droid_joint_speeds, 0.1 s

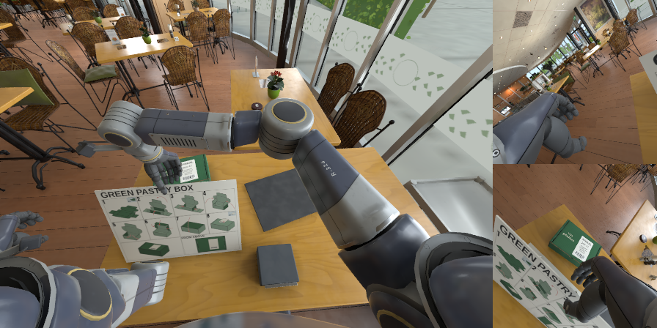R joints -28 95 -90 56 83 -89 72, 382 231 262, -41 -9 -91, 89 19 -42, 39, tips 15 20 124, 21 74 125, 4 74 125, -13 75 122, -28 76 110. L joints 44 18 44 116 34 -89 -44, 278 569 223, 31 22 -93, -76 -52 -38, 41, tips 15 -19 124, 21 -75 125, 4 -75 125, -13 -76 122, -28 -77 109. Torso joints 622. Base. Head -3 52. Camera 108 -1 697, 62 -3 -78, -5 -100 0

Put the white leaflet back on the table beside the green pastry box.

[-0.07, 0.20, 0.16, -0.38, 0.05, -0.21, -0.34, 0.57, 0.000, 0.000, 0.000, 0.000, 0.000, 0.000, 0.000, 0.000, 0.000, 0.000, 0.000, 0.000, 0.000, 0.000, 0.000, 0.00, 0.00, 0.00, 0.00, 0.00, 0.00, 0.00, 0.57, 0.000, 0.000, 0.000, 0.000, 0.000, 0.000, 0.000, 0.000, 0.000, 0.000, 0.000, 0.000, 0.000, 0.000, 0.000, 0.000, 0.000, 0.000, 0.00, 0.00, 0.00]
